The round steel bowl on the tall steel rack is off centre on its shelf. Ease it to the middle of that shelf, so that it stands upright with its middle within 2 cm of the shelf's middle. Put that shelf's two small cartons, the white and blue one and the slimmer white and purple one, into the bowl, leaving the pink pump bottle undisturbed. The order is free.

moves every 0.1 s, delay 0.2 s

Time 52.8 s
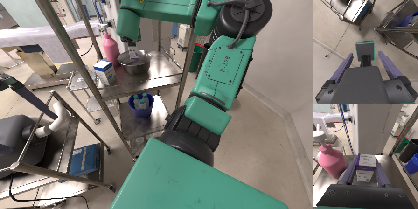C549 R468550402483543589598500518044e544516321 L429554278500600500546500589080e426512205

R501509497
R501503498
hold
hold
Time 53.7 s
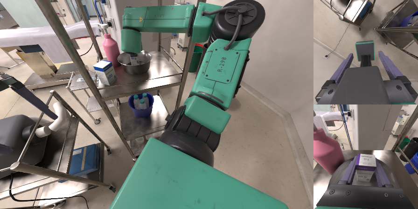C549 R468557402483543589598500518071e544517323 L429554278500600500546500589080e426512205

hold
hold
R501494493
R503487485
R504480475501498500500
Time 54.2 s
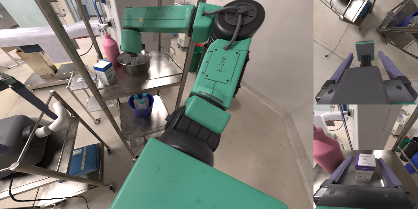C549 R468557402483543589598500518080e544517322 L429554278500600500546500589080e426512205

R503475466503494501500
R498476465507489502500
R492484469510482503500e526501478
R487494473505479501500e524507483
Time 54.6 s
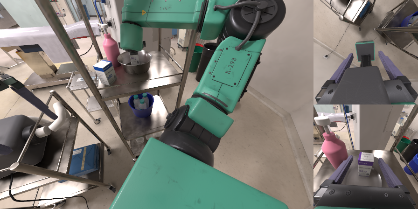C549 R469548390477539589597500525080e552514314 L429554278500600500546500589080e426512205

R483502475493481496500e515512495
R482505478484486491500e501508506
R484505483479491488500
R483505480483489489500
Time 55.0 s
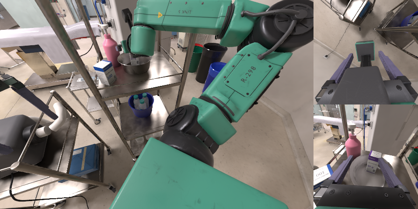C549 R463547380455541579587499550080e558517311 L429554278500600500546500589080e426512206

R480504472492482494500
R480501469501477502500
R483498470507476509500
R485496472510478513500
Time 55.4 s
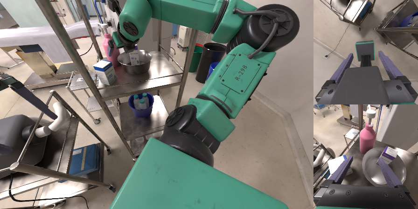C549 R455549370446560560574499567080e558522316 L429554278500600500546500589080e427512205

R486496474510479514500
R487496477509481514500
R490496482507485513500
R494497488504490509500
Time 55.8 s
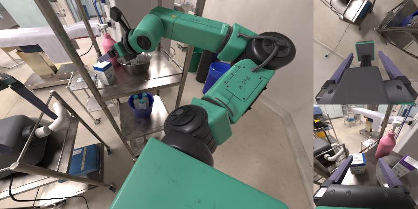C549 R448548359420540544548500588080e566533313 L429554278500600500546500589080e426512205

R498498493502495504500
R500499497
R500499498500500500500
hold
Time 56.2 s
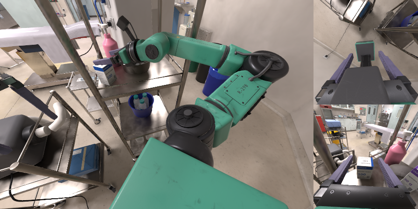C549 R446547355411528536537500593080e568539313 L429554278500600500546500589080e426512205

hold
R493510503
R485520506
R481523507
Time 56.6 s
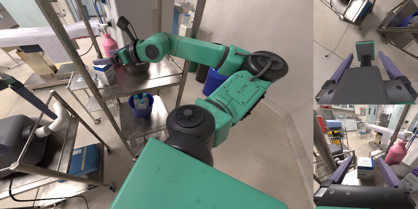C549 R445547355411528536537500593080e567538314 L429554278500600500546500589080e426512205

R482520506
R487514504
R493509502
R497504500
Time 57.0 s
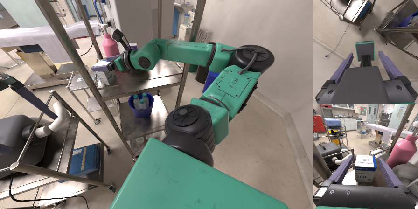C549 R437557358411528535537500593080e561537320 L429554278500600500546500589080e426512205

R500501499
hold
hold
R500499499500500500477
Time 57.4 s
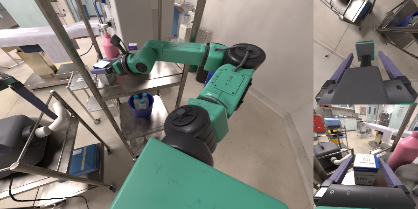C549 R436559359411528536537500593080e559537321 L429554278500600500546500589080e426512205

hold
hold
hold
R502498498
R507492498500503500500
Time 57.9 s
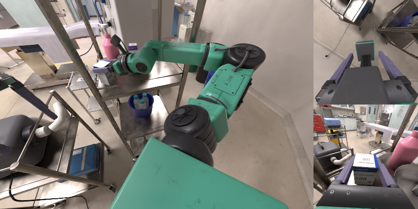C549 R436559359411528536537500593060e559537322 L429554278500600500546500589080e426512205

R514484498500505500497
R523475498500508500500
R530469498500510500500
R534465498501512500500
